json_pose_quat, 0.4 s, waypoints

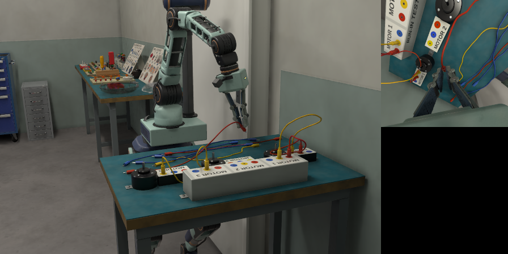R 540 133 965, 8 21 -97, -70 -69 -21, 11. Base. Camera 1827 -480 1333, -92 30 -26, 32 95 -2
{"arm": {"position": [0.540, 0.133, 0.965], "rotation": [0.115, -0.918, 0.380, 0.004], "gripper": 0.011}, "base": [0.000, 0.000, 0.000]}

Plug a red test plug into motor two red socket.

{"arm": {"position": [0.589, 0.087, 0.962], "rotation": [0.026, -0.948, 0.269, -0.169], "gripper": 0.000}}
